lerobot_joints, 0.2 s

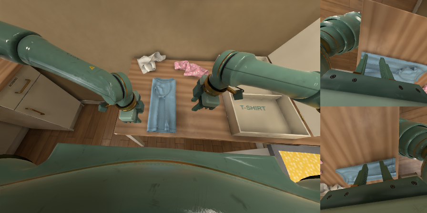R joints 73 46 -77 132 108 -106 27, 356 -132 129, 2 17 -99, -100 1 -2, 34. L joints 104 34 -120 137 90 -71 35, 303 106 90, 0 -14 -99, 100 0 0, 34. Torso joints 317. Base. Head 3 64. Camera 136 4 532, 44 3 -90, 6 -100 0
{"right_j1.pos": 73.5, "right_j2.pos": 46.1, "right_j3.pos": -76.8, "right_j4.pos": 131.9, "right_j5.pos": 108.1, "right_j6.pos": -106.5, "right_j7.pos": 26.9, "right_grip.pos": 31, "left_j1.pos": 104.1, "left_j2.pos": 34.4, "left_j3.pos": -120.4, "left_j4.pos": 137.0, "left_j5.pos": 90.4, "left_j6.pos": -71.1, "left_j7.pos": 35.2, "left_grip.pos": 31, "t1.pos": 317.1, "forward.pos": 0.0, "left.pos": 0.0, "turn_left.pos": 0.0, "pan.pos": 3.3, "tilt.pos": 63.6}

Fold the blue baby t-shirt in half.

{"right_j1.pos": 73.5, "right_j2.pos": 45.8, "right_j3.pos": -76.6, "right_j4.pos": 132.4, "right_j5.pos": 110.9, "right_j6.pos": -109.5, "right_j7.pos": 29.2, "right_grip.pos": 31, "left_j1.pos": 104.2, "left_j2.pos": 34.5, "left_j3.pos": -120.4, "left_j4.pos": 137.1, "left_j5.pos": 90.5, "left_j6.pos": -71.2, "left_j7.pos": 35.3, "left_grip.pos": 31, "t1.pos": 316.7, "forward.pos": 0.0, "left.pos": 0.0, "turn_left.pos": 0.0, "pan.pos": 3.3, "tilt.pos": 63.6}
